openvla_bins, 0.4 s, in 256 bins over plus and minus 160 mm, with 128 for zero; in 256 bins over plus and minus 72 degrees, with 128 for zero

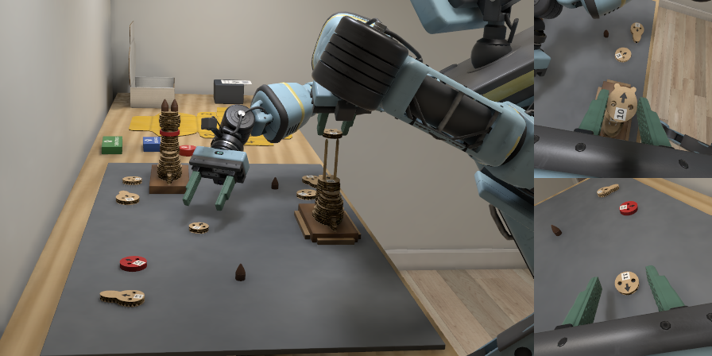R -125 45 1363, -29 76 -59, -95 -13 29, 59. L 129 -98 1347, -11 55 83, 99 0 13, 37. Base. Camera 515, 4 -95 -30

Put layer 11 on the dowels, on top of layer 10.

128 128 128 128 128 128 137 128 136 131 128 128 128 66 128 128 128
